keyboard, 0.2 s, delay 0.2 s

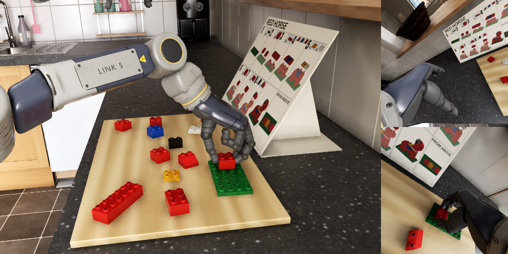R 60 311 630, 1 100 1, 100 -1 9, 25, tips 15 26 124, 24 67 125, 6 67 125, -11 42 56, -22 42 51. L -178 35 1068, 0 100 0, -92 0 -39, 96, tips 15 12 123, 21 -106 124, 4 -106 125, -13 -107 122, -28 -104 102. Base. Camera 1253, -1 36 93, 100 3 0

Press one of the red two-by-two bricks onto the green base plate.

R> f7 x15
